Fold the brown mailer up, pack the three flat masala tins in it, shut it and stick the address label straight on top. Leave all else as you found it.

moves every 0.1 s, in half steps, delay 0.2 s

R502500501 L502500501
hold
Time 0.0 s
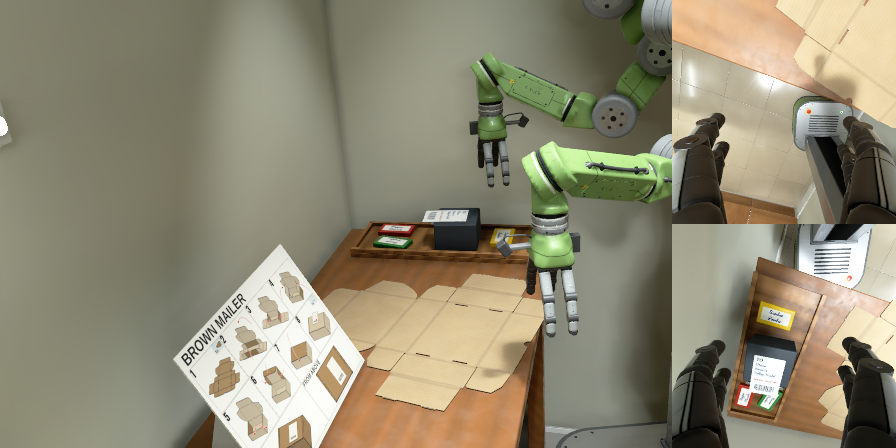C522 R582657703500600500499500400126t518426647i518574647m482574647r482426647e647618671 L578664542500600500500500600126t518574647i518426647m482426647r482574647e646617575

Re500498500 Le498512499
hold
L501498498
R501498498
hold
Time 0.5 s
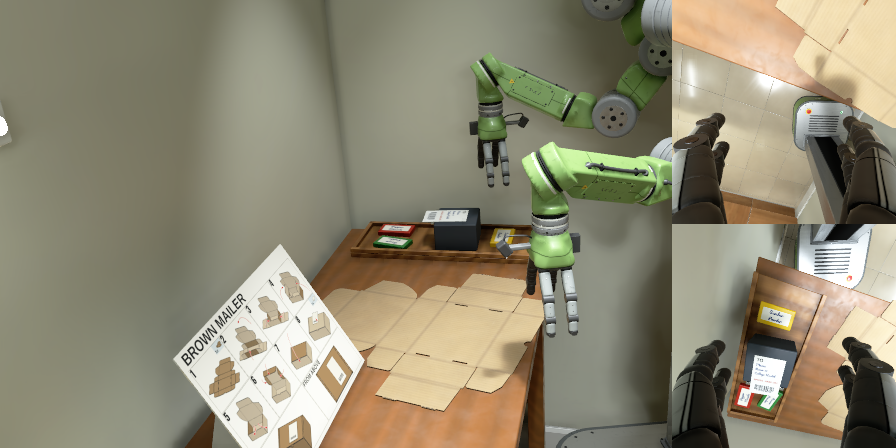C522 R582657704500600500500500400126t518426647i518574647m482574647r482426647e647618670 L578664543500600500500500600126t518574647i518426647m482426647r482574647e646618575

hold
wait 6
B499501499
B494506495
B487515489
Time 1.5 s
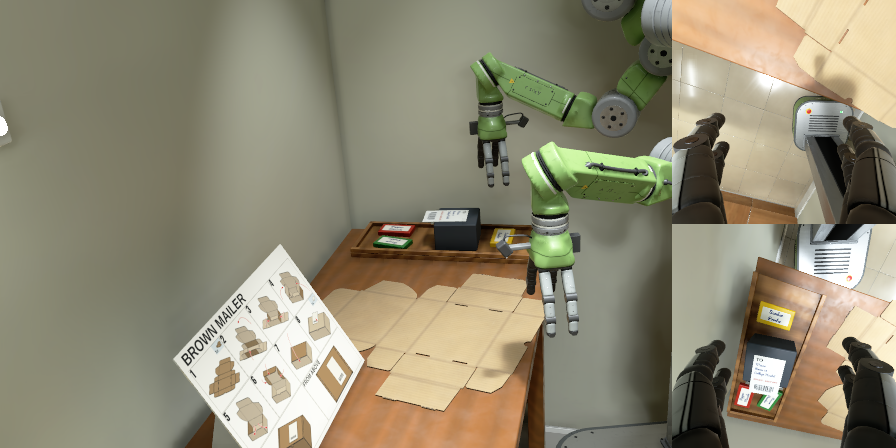C522 R582657703500600500499500400126t518426647i518574647m482574647r482426647e648618670 L578664542500600500500500600126t518574647i518426647m482426647r482574647e646618574

R506496496 B480523482
B473531476
B467538471
B463543468
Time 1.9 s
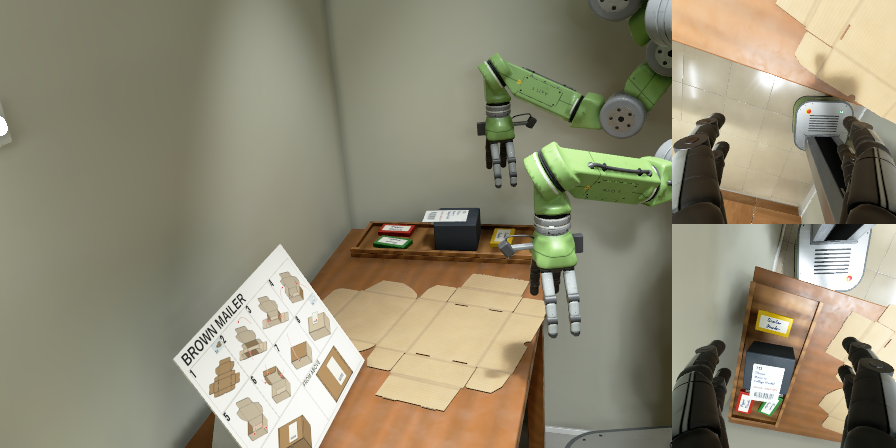C522 R589657701501600499496499400126t518426647i518574647m482574647r482426647e654618665 L579664541501600499504501600126t518574647i518426647m482426647r482574647e649618569

B460546465
B458549463
B458550462
B459548463
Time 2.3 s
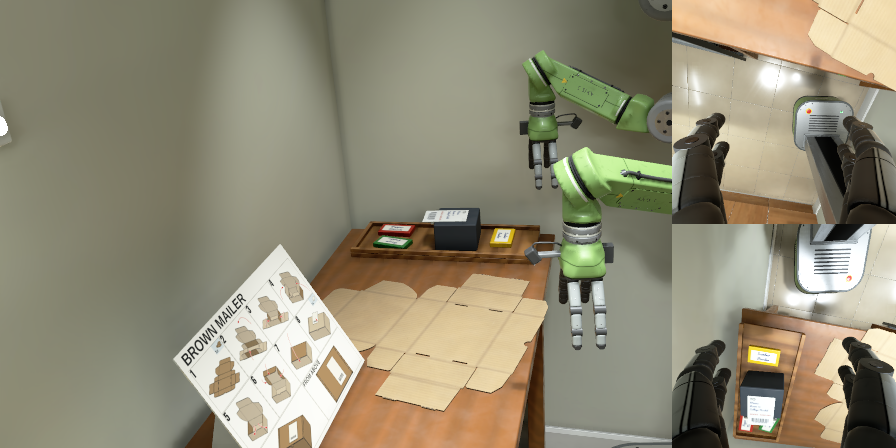C522 R617657686500600500485500401126t518426647i518574647m482574647r482426647e679618642 L589664528500600500515500599126t518574647i518426647m482426647r482574647e662618547

B461545464
B464541468
B469536473
B475529478
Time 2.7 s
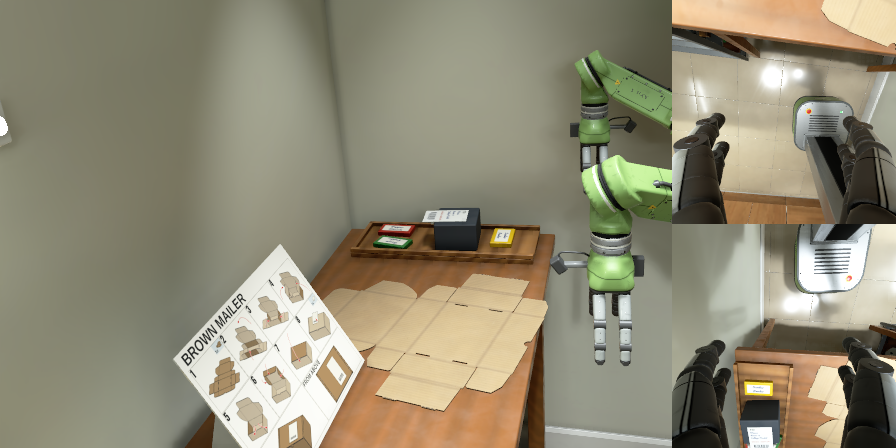C522 R639657672500600500475500403126t518426647i518574647m482574647r482426647e694618624 L596664517500600500524500597126t518574647i518426647m482426647r482574647e669618532

B482521483
B489513490
hold
hold
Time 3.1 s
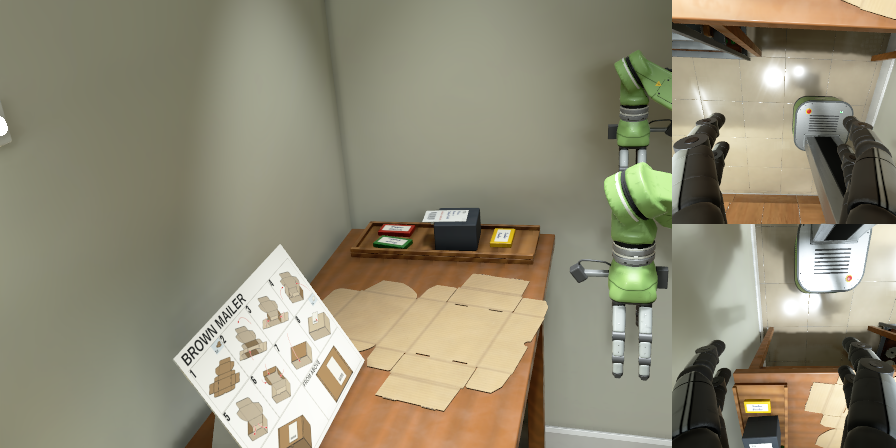C522 R654656659500600500469500405126t518426647i518574647m482574647r482426647e705618609 L600664507500600500531500595126t518574647i518426647m482426647r482574647e674618518

hold
hold
hold
hold
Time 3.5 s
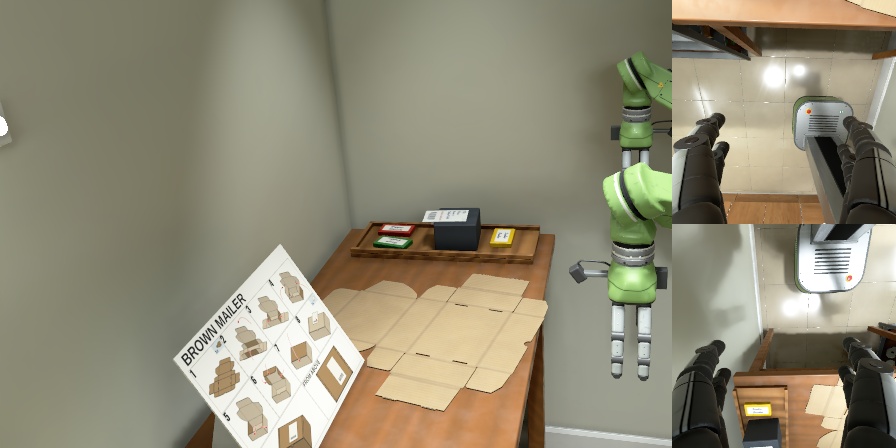C522 R654657660500600500468500405126t518426647i518574647m482574647r482426647e706618607 L599664508500600500532500595126t518574647i518426647m482426647r482574647e674618517

R474504521e476498526 L465506494t500497500i500504500m500504500r500496500e464494495
R442512549e447498552 L424514495t500491500i500509500m500509500r500491500
R427518562 L405516502t500488500i500512500m500512500r500488500e415490491
R425516556504496500500 L406516504496502503500t500490500i500511500m500511500r500489500e423486493
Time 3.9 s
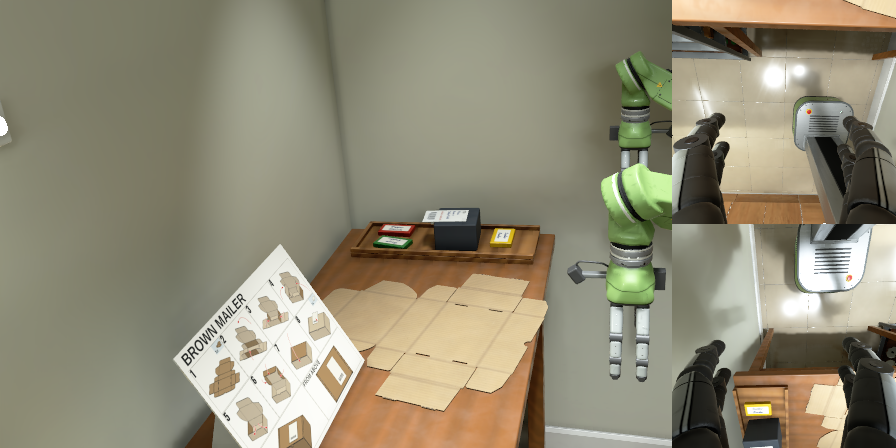C522 R651657662500600500468500405126t518426647i518574647m482574647r482426647e700617613 L594665507500600500532500595126t518572647i518429647m482429647r482571647e666618516

R423502533524480501500e470504525 L417502510487508516500t500493500i500511500m500511500r500489500e456500503
R425490507546462503500 L432490515477514529500t500494500i500511500m500511500r500489500
R428482491555454505500 L443482516470518537500t500495500i500511500m500511500r500489500
R429484485557452506500 L446484518470518538500t500494500i500511500m500511500r500489500
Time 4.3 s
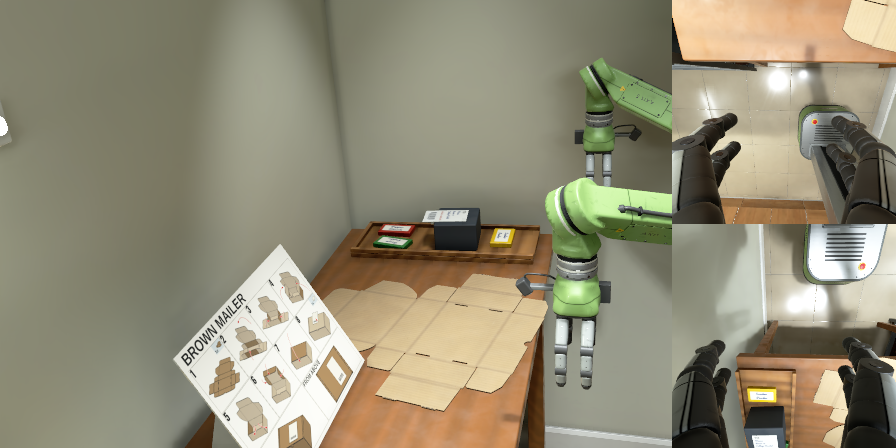C522 R635660672501600507475507404126t518426647i518574647m482574647r482426647e692618619 L576668508497600496534505594103t518560647i518441647m482441647r482559647e655617515

R425490480557452506500 L445488521470518538500t500493500i500511500m500511500r500489500
R420494480557450506500 L439490523470518537500t500492500i500511500m500511500r500489500
R418496477556448508500 L439490528470520537500t500491500i500512500m500512500r500488500
R420496473554448509500 L442490531471522539500t500491500i500512500m500512500r500488500
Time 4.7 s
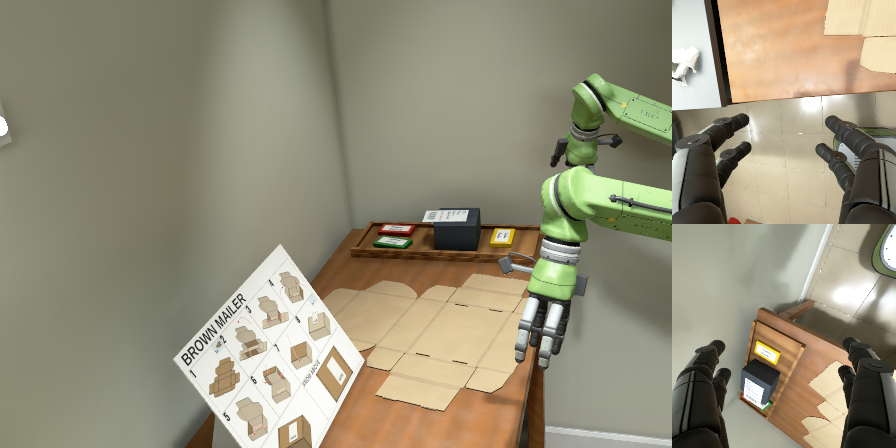C522 R617657670487586549511551414126t518426647i518574647m482574647r482426647e695624613 L561665512466590474541539582079t518551647i518456647m482456647r482544647e658621519

R424494464554448509500 L448488532474524538500t500491500i500512500m500512500r500488500
R427492459554446509500 L453488532476524539500t500491500i500512500m500512500r500488500
R429494453552444508500 L455488536478526540500t500488500i500513500m500513500r500487500
R429494449550444507500 L457490541478530538500t500488500i500513500m500513500r500487500
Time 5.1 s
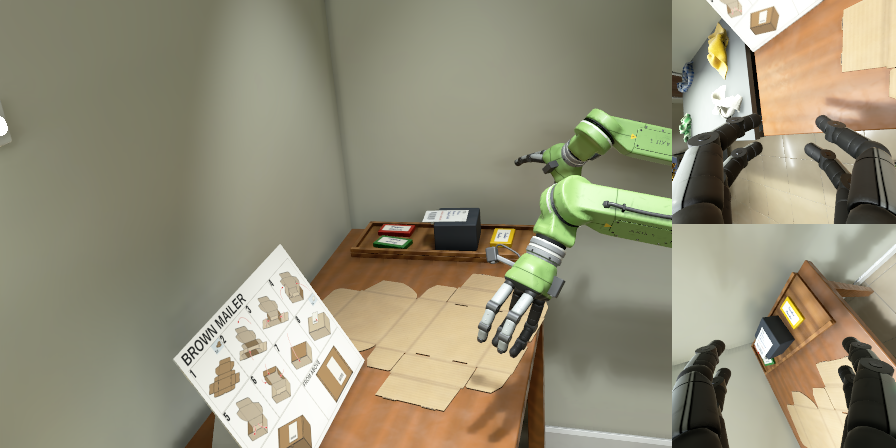C522 R598656665460560569535580450126t518426647i518574647m482574647r482426647e700628611 L548662518439571465539565565054t518540647i518470647m482470647r482530647e660625520

R430494447547442508500 L460492545480532535500t500487500i500511500m500511500r500489500
R430496443548442506500 L461492547480534535500t500487500i500506500m500506500r500494500
R433496442548442506500 L465492547483534534500t500487500i500504500m500504500r500496500
R437496439549442505500 L470492547484536532500t500496499i500507498m500507498r500493498
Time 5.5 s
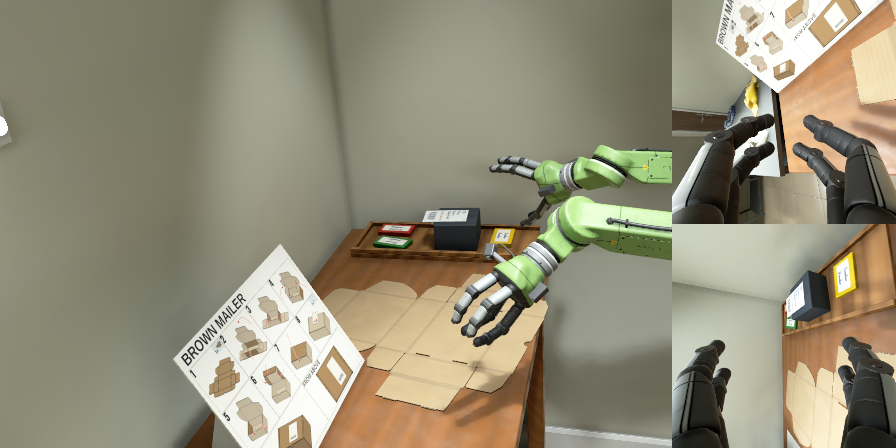C522 R582654654430533563542591499126t518426647i518574647m482574647r482426647e703631610 L537660527416546471531584546025t518525647i518484647m482484647r482516647e662629520

R443494440550442503500 L471490548483540529500t500489495i500519492m500519492r500482492
R446494442551442501500 L474488547482542527500t500497499i500502499m500502499r500498499
R450492444551444501500 L478490545483542525500t500491497i500508496m500508496r500492496
R453492447550444498500 L479490546483544521500t500503502i500490503m500493502r500506502
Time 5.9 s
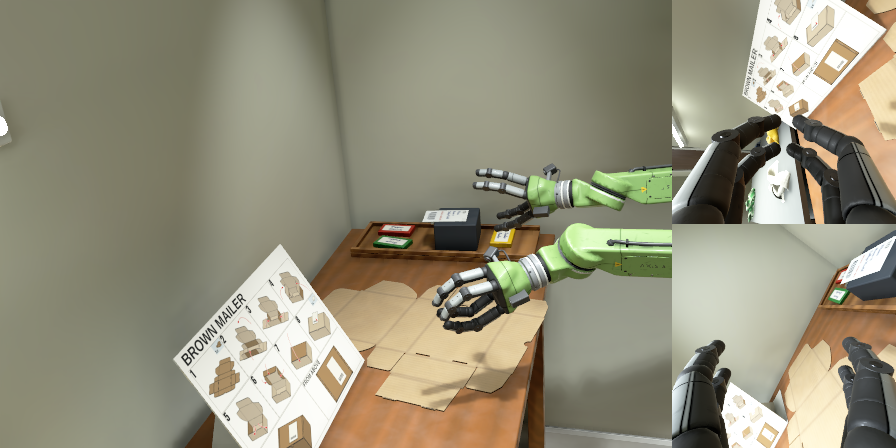C522 R567652640408512537530583547126t518426647i518574647m482574647r482426647e700632610 L529657538403523491520594527000t518512644i518496643m482494644r482506644e662631520

R457492452552446495500 L479488541482544518500t500502502i500492503m500494502r500506502
R464492455555448494500 L481486538481544515500
R467492459555448494500 L483486534479546512500
R471490465555448492500 L484484528477546506500
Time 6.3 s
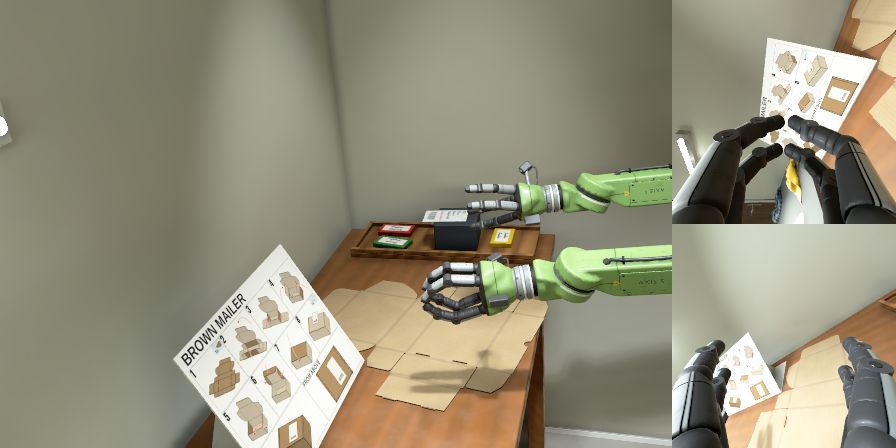C522 R556650628400507501505556582126t518426647i518574647m482574647r482426647e692631613 L524655548402510520512599508008t518513646i518489646m482489646r482511646e658632519

R474488471556452490500 L487486522474544503500
R477488475558454491500 L487486518471542499500
R479488479559454489500 L487484513470540498500
R482488482559456489500 L486484511468538497500
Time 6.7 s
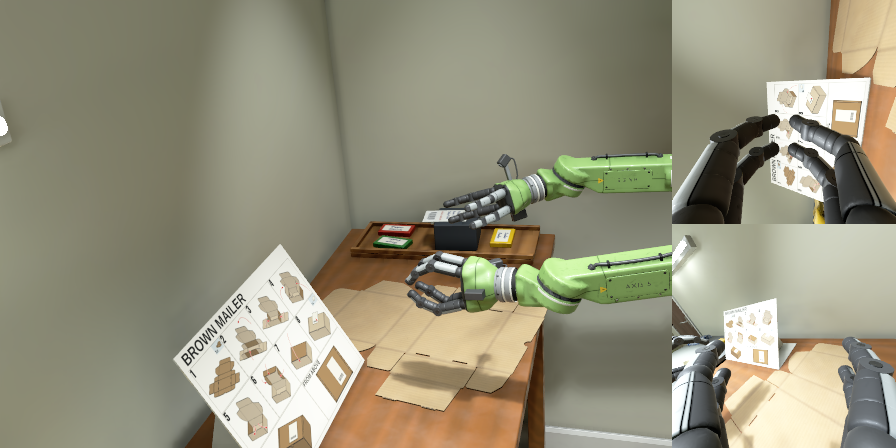C522 R550649621405517473478524595126t518426647i518574647m482574647r482426647e683629616 L521652555412511546507599490010t518513647i518487647m482487646r482513646e651628519

R485488486559460489500 L486484506464536495500
R485484486561460490500 L487484503462534495500
R487484485563460491500 L490482502461530494500
R489484486563462491500 L490482502461528494500
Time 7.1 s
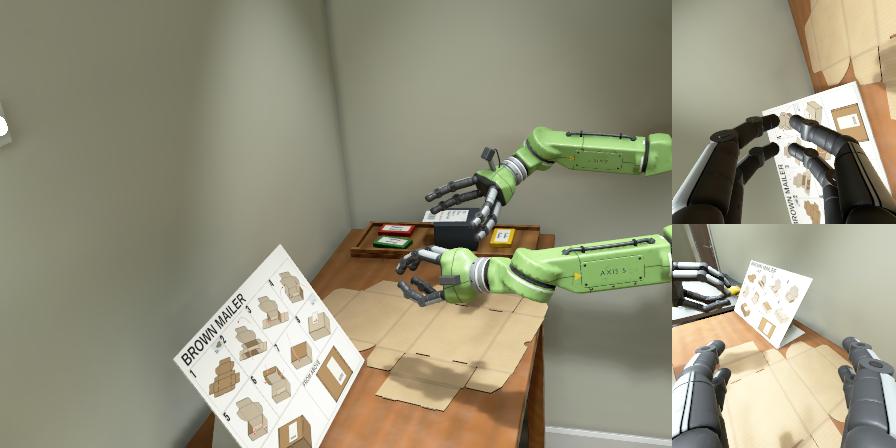C522 R546647616421543456445480581126t518426647i518574647m482574647r482426647e668621621 L517650558430529566502592461010t518513647i518487647m482487646r482513646e636620516

R490482488562464493500 L491482500458528495500
R492484489562464493500 L492484498458526495500
R495488488563462491500 L492482498457524496500
R495490488560462488500 L493484501456524498500
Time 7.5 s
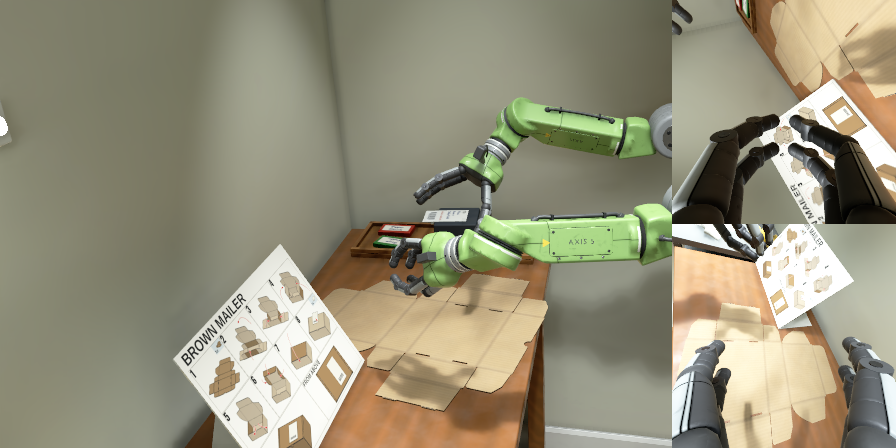C522 R543645613436567462424453545126t518426647i518574647m482574647r482426647e657613620 L515647558446552566494576435010t518513647i518487647m482487646r482513646e625612517

R496492489557460484500 L496486504455524500500
R498496490558458482500 L497490505456524503500
R498498490558458482500 L499494506457524505500
R499498488555460483500 L501494507457524505500
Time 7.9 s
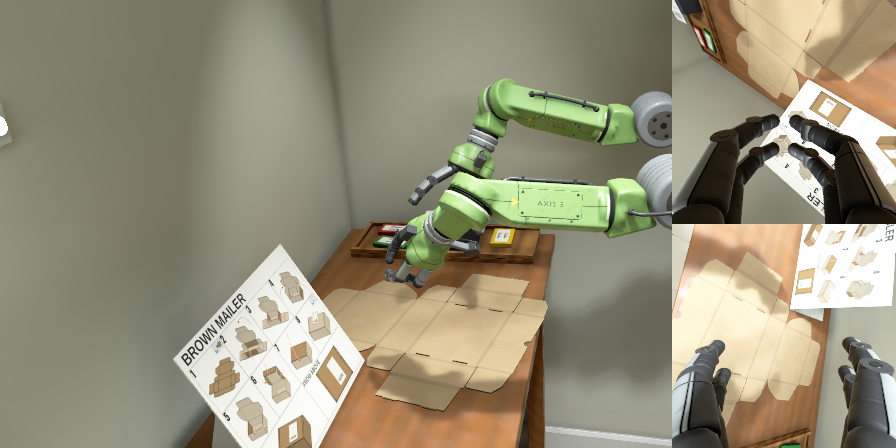C522 R542644611453586480413451497126t518426647i518574647m482574647r482426647e646604615 L514645558458573554481551416010t518513647i518487647m482487646r482513646e617604520

R499498488555460483500 L501494507457524505500
R499498488557458484500 L501494507457524505500
R500498487557458484500 L501496507458524504500
R502500487553462484500 L502496505462524505500
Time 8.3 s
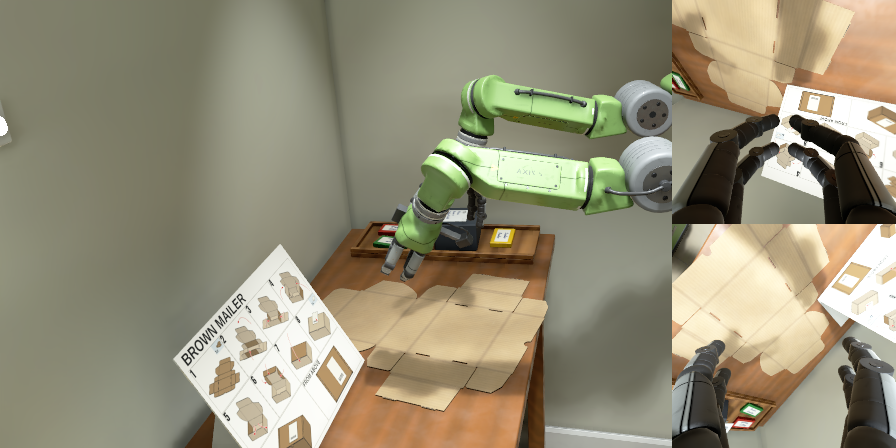C522 R541645610467594507416474452126t518426647i518574647m482574647r482426647e638597607 L513645558463586536463522410010t518513647i518487647m482487646r482513646e613598526

R503498495534478490500 L503496504476514504500
R503498499513492497500
hold
L504498502500500500500
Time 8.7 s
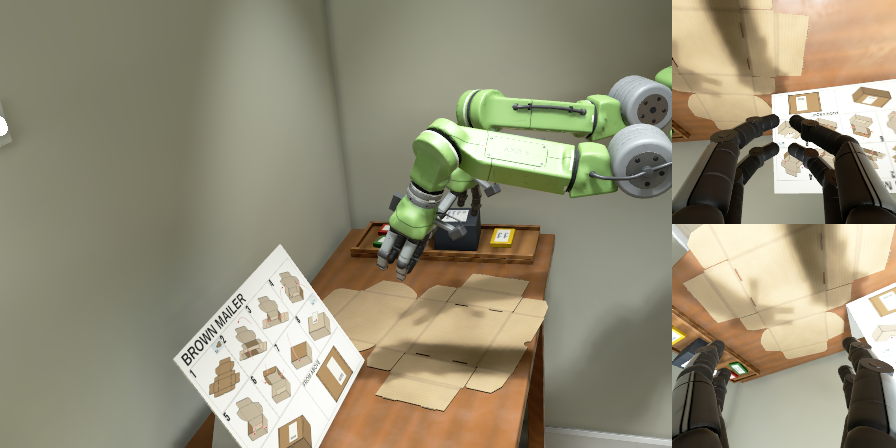C522 R541645608472591530429501430126t518426647i518574647m482574647r482426647e636594600 L513645558465591520451500413010t518513647i518487647m482487646r482513646e611596530

L504498502
hold
hold
R504498500 L505496503
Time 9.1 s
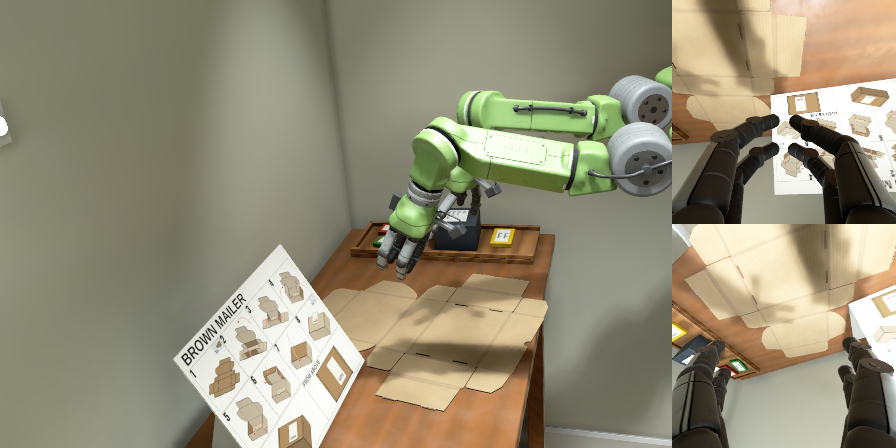C522 R541645608471591529429500430126t518426647i518574647m482574647r482426647e636594600 L513645559465591520451500413010t518513647i518487647m482487646r482513646e611596530

R505496503
hold
R505498503 Le497510501
L504498502
hold
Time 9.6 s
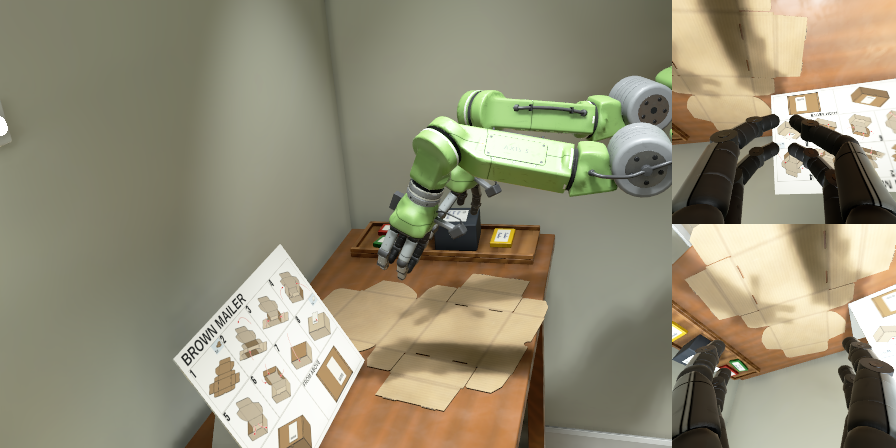C522 R541644608471591529429500430126t518426647i518574647m482574647r482426647e636595601 L513645559465591520451500413010t518513647i518487647m482487646r482513646e611596530

R504500502 L504502502
R504508500e497496501 L504508502e495512502
R504518500e497516501 L504518500e497522501
R504530502e496534500 L504526502e497528501
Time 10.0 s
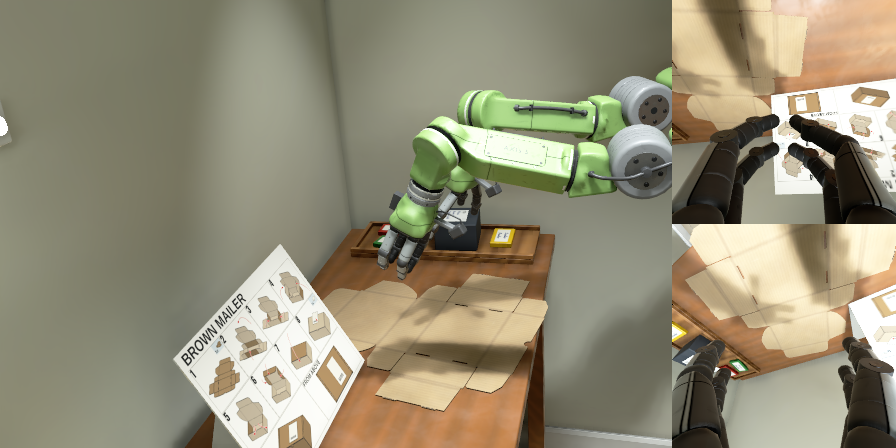C522 R541645609471591529429500430126t518426647i518574647m482574647r482426647e636595601 L513645559465591520451500413010t518513647i518487647m482487646r482513646e611598530

R504538502e495542502 L502536501e495538502
R502544501e496546500 L502544501e495546502
R502552501e496548500 L502552501e497550501
R504556502e497546501 L504556502e497548501
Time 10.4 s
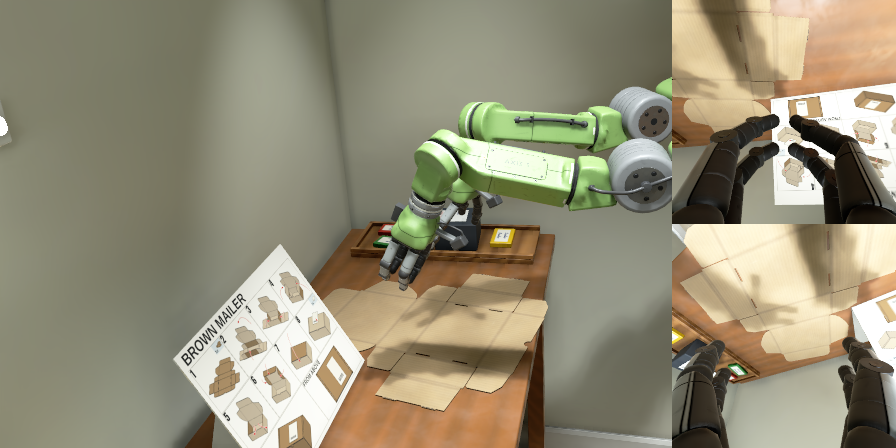C522 R542653608472591529429500430126t518426647i518574647m482574647r482426647e636604601 L513653559465591520451500413010t518513647i518487647m482487646r482513646e611607530

R504548502e497542501 L504546502e497542501
R504544502e497540501 L504542500e497542501
R504540502e497540501 L504542500e497542501
R504540500e497540501 L504542502e497540501
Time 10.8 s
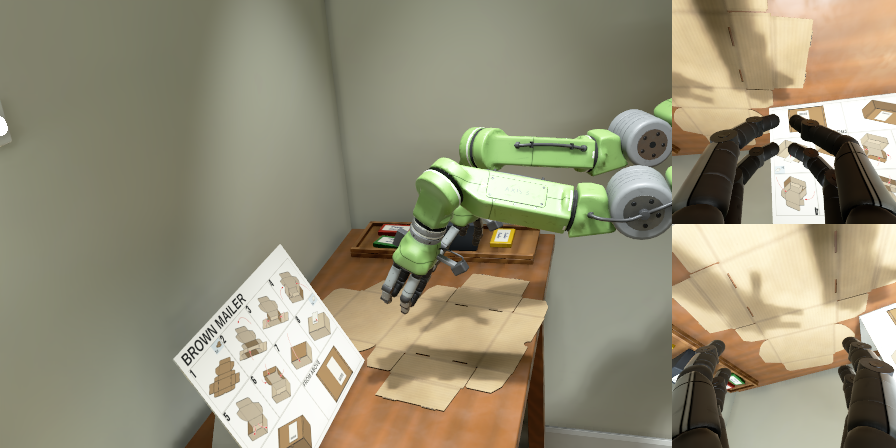C522 R541664608471591529429500430126t518426647i518574647m482574647r482426647e636614601 L513665559465591520451500413010t518513647i518487647m482487646r482513646e611617530

R504538502e496538500 L504538502e495538502
R504538502e496538500 L502536501e496538500
R504540502e496538500 L502538501e496540500
R503540499e496538500 L504540500e497540501
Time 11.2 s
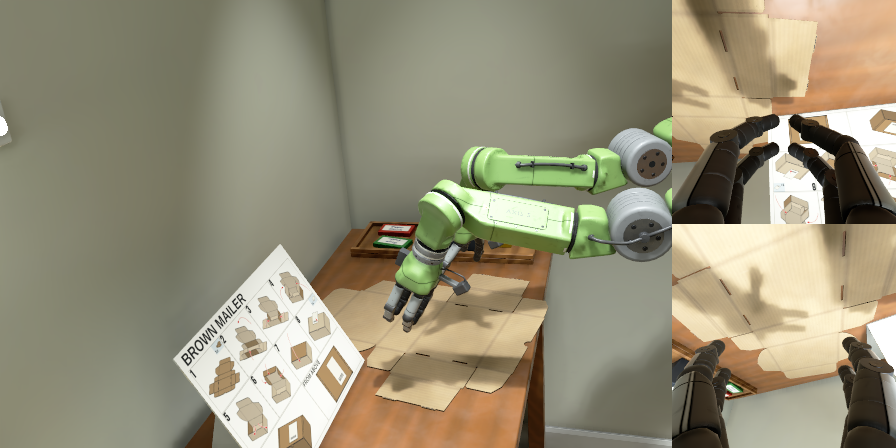C522 R541674609471591529429500430126t518426647i518574647m482574647r482426647e636624601 L513674559465591520451500413010t518513647i518487647m482487646r482513646e611627530

R502538501e496538500 L504538500e497538501
R504540502e497540501 L502540501e497538501
R504540502e497540501 L502538501e495538502
R504540502e497538501 L504540502e497540501
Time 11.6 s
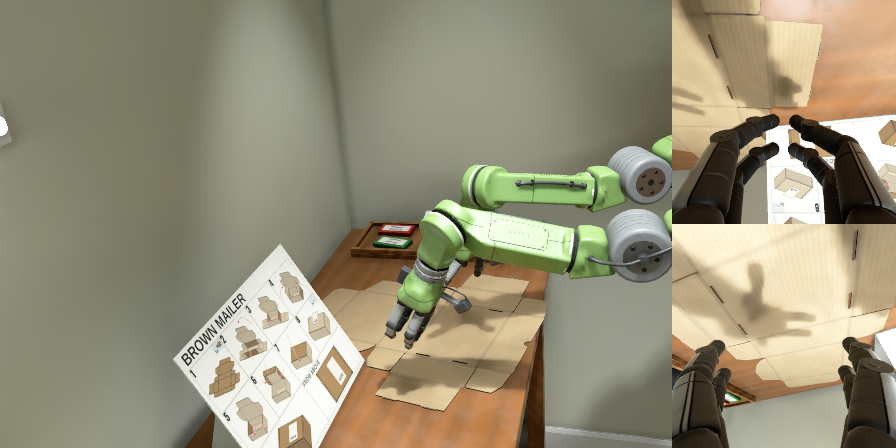C522 R541683608471591529429500430126t518426647i518574647m482574647r482426647e636633601 L513683559465591520451500413010t518513647i518487647m482487646r482513646e611636530

R504538502e497536501 L504538502e497538501
R504538502e497536501 L504536502e497536501
R503534499e496536500 L502534501e497536501
R503530499e496536500 L503530499e496536500
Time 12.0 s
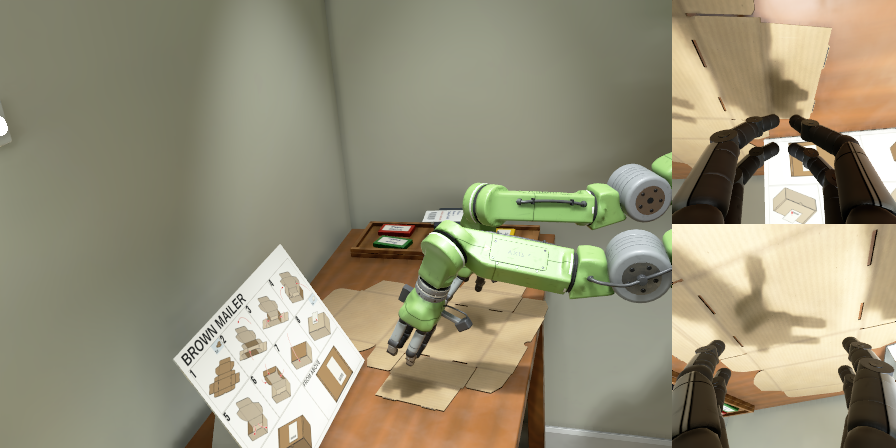C522 R542692609471591529429500430126t518426647i518574647m482574647r482426647e636642601 L513692559465591520451500413010t518513647i518487647m482487646r482513646e611645530

R502520501e496528500 L503520499e496530500
R504510502e497516501 L504510502
hold
hold
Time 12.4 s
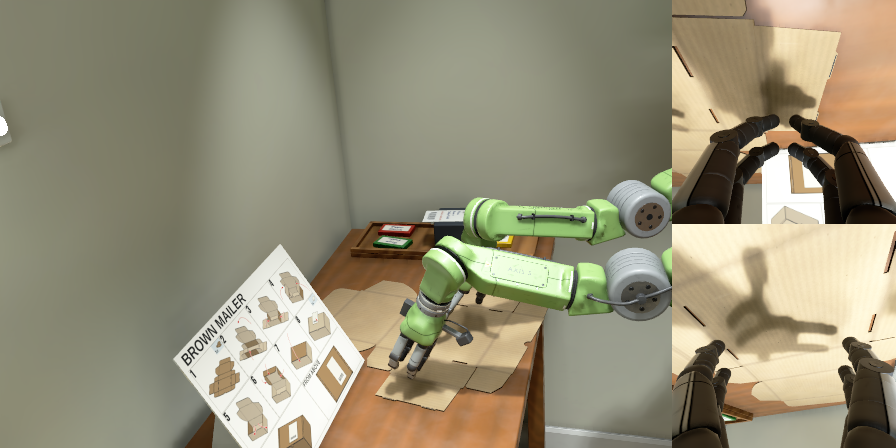C522 R541698608472591529429500430126t518426647i518574647m482574647r482426647e636648601 L513698559465591520451500413010t518513647i518487647m482487646r482513646e611651530

hold
R502500501
hold
R501512503 L501510503
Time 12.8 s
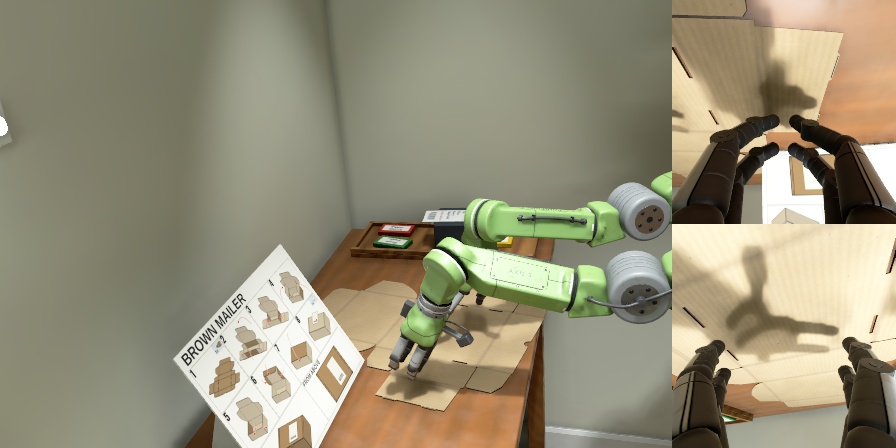C522 R542698608471591529429500430126t518426647i518574647m482574647r482426647e636649601 L513698559465591520451500413010t518513647i518487647m482487646r482513646e611651530

R501534507 L500532504
R502540510 L502538505
R504528506 L503526504
R504516502 L504514502
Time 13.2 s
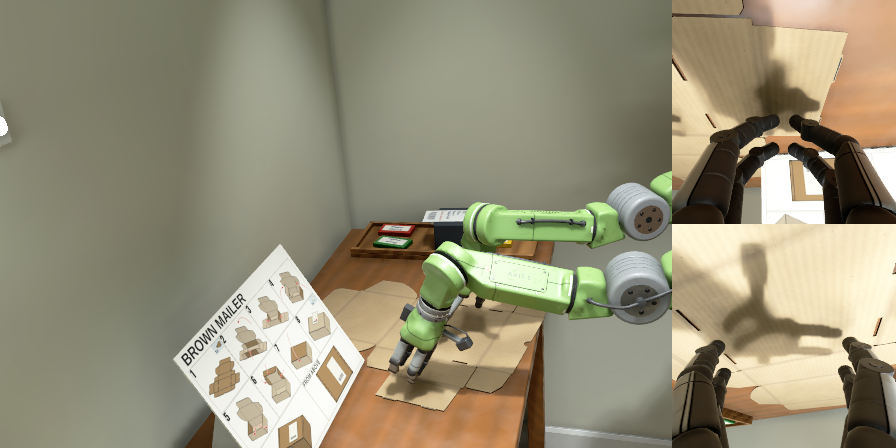C522 R541703609472591529429500430126t518426647i518574647m482574647r482426647e636650601 L513703559465591520451500413010t518513647i518487647m482487646r482513646e611653530

R504512500 L504516502
R515514505494500495500 L513520504495500493500
R535516515485500486500 L532520512489500481500
R546516519482500482500 L548520515487500478500
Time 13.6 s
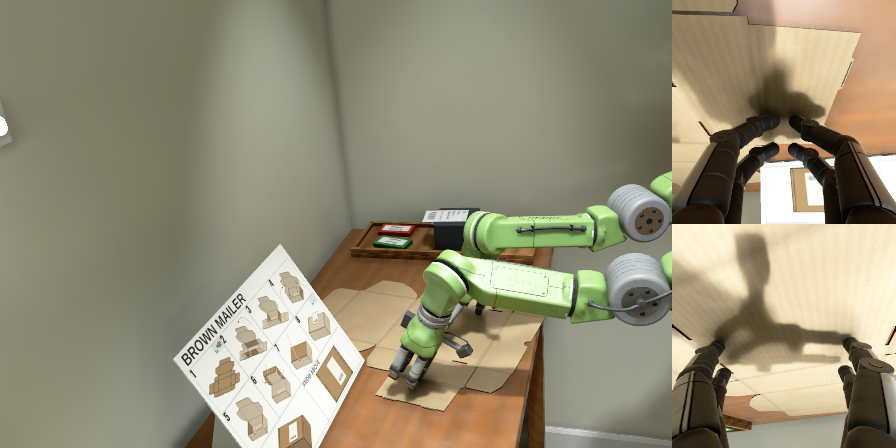C522 R542705609471591529429500430126t517426646i518575646m482574647r482426647e636650602 L513705560464591520451500413009t518513646i518488646m482487646r482513646e610652531

R550514516485500486500t502500500 L551520514489500481500
R548514511487500489500i500496502 L551520510493500483500i500497501
R544512506489500490500t503502501 L549520505495500484500t502498500
R543512504489500490500t503503501i500495502 L548520502495498484500i500496501
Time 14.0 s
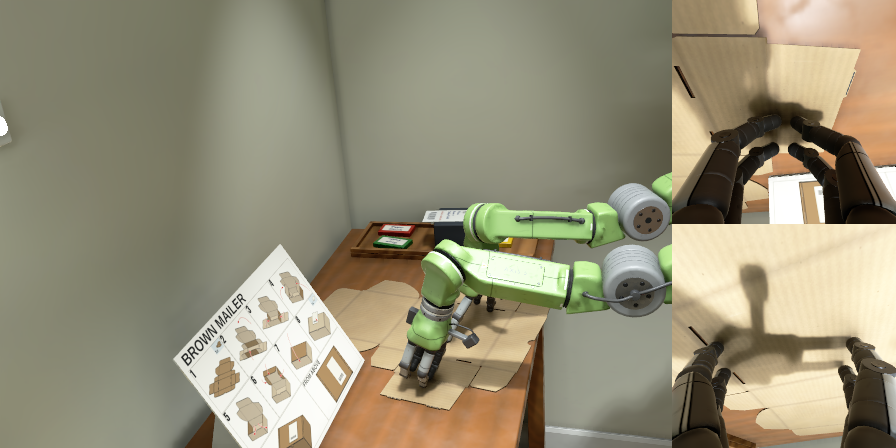C522 R550706612481596519429500430126t517424646i518577645m482574647r482426647e639652606 L521705562476596512451498413009t517515647i518489646m482487646r482513646e611650534

R541512503489498490500t503504502i500494502 L547520501496498485500i500496502
R540512500489498490500t502505502i500493502 L547520496496496487500t502498500i500496502
R540512496489496490500 L549520491494496486500i500496502
R539512493489496490500t501506502i500493503 L551520488495494484500
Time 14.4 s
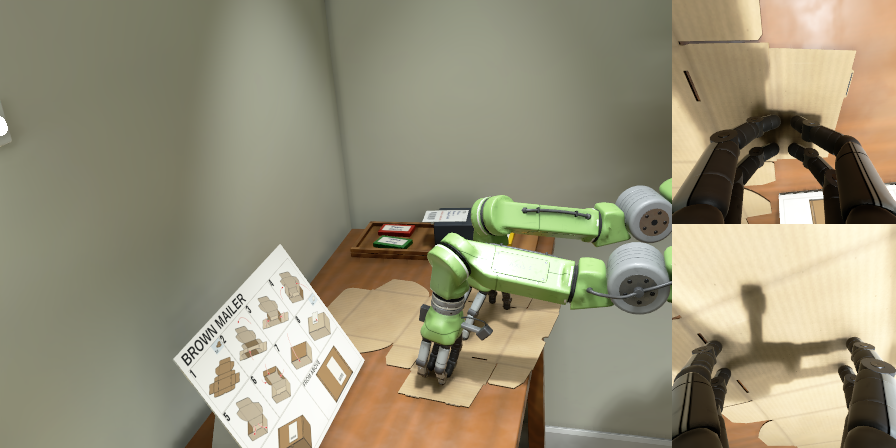C522 R558707613488599512430500429126t519423646i518576646m482574647r482426647e643654608 L529706562484598508451499413010t518514646i518488646m482487646r482513646e613650535

R538514492489494490500 L553520484495492484500
R535514488489492490500t501506502 L555520480494490486500
R535514484490490488500 L559518476494488486500i500495502
R534514481491486491500 L564518471497486487500t500500501
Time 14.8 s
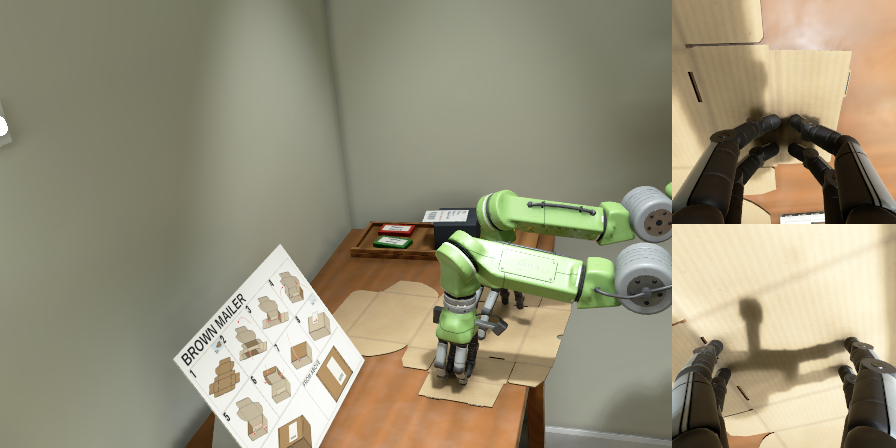C522 R566707611495600505433500426126t519424646i518575646m482574647r482426647e646655609 L539706559493600502455499410009t519512646i518488646m482487646r482513646e617651534

R531512478496482496500t501506502i500494502 L569516465499482493500t500500501i500494503
R526512479499484497500 L557516471500484496500
Rt500506503 L531516482
R507512495r500502501 Lt500503501
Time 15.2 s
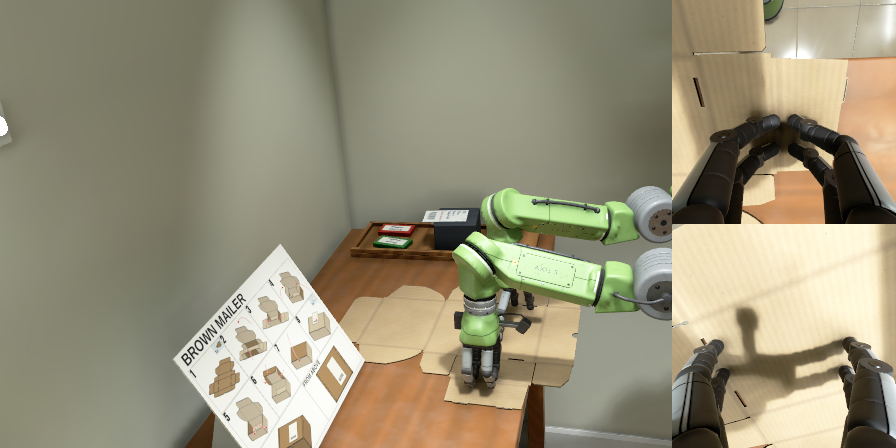C522 R572707607499600500441500419126t520425646i518573647m482574647r482424646e649656609 L552707554499600500466499406007t519511646i518488646m482487646r482513646e626654531

L505516498i500494503
Rt499506502i500497501r500503501
Lt500504501
Li500493503
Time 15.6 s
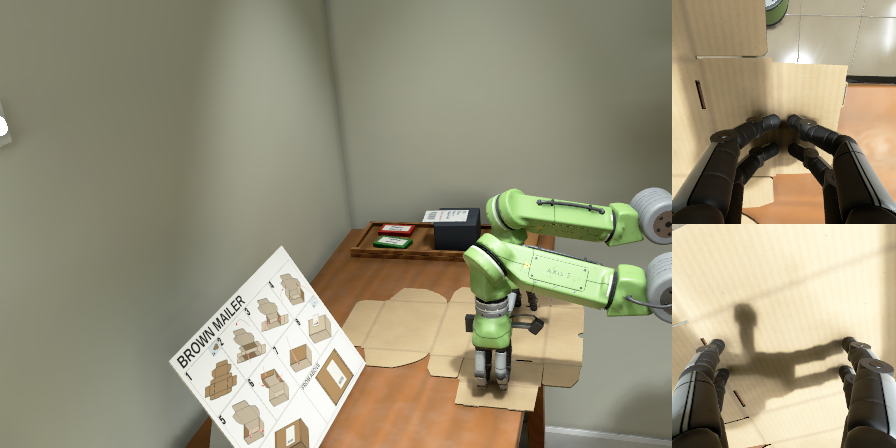C522 R573707607499600500442500418126t519426647i518573647m482574647r482425646e649656609 L553707553500600500467500405007t519511646i518488646m482487646r482513646e627654530

R513512506r500503501 L513516506t500505502
R529514523 L529516523r500500501
R543514539498498499500t499504501i500498501 L541516539500498500500i500492503
R550514547r500501501 L544518547
R535516520 L529518521i500491503r500499500
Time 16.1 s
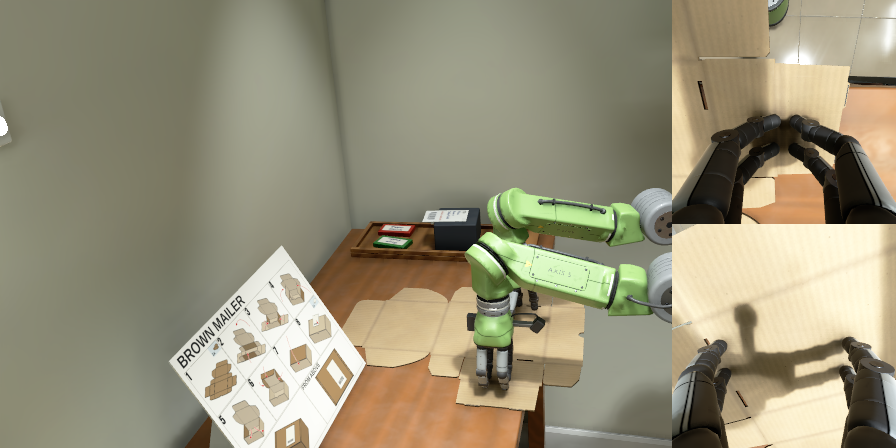C522 R575707609500600501443501418126t518429648i518573647m482575646r482427647e653658610 L556707555499600500468499405009t518514647i518489646m482487646r482514647e630655531

R507516468t500499500 L506518474
R493516447r500499500 L493518452502500496500i500491503
R496514464t501501500i500499501m500499500r500501500 L496518464
R500514482
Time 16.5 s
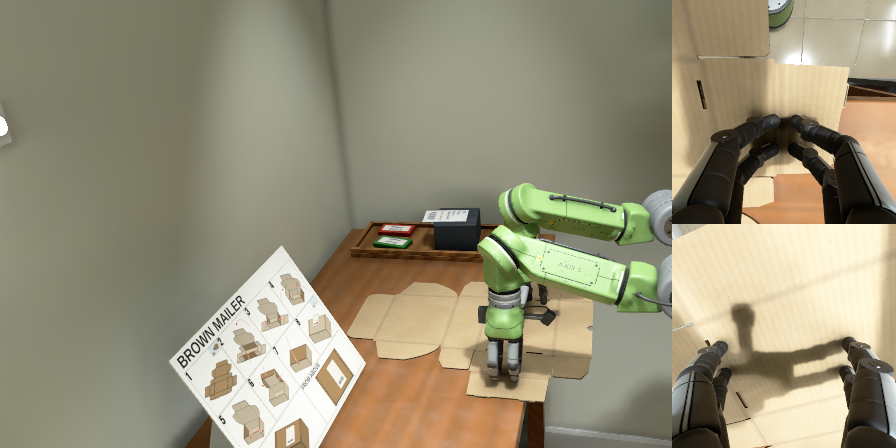C522 R580707610500600500443500418126t517427647i518572647m482574647r482425647e655659610 L560706557499600500468499405013t519513647i518484647m482487646r482512647e631655531

Rt501503501i500502500r500504501 Li500498502
Ri500503499m500501500 Li500500501
Rt501504502i500504499r500505502 Li500502501
R502514492i500505498 Li500503501
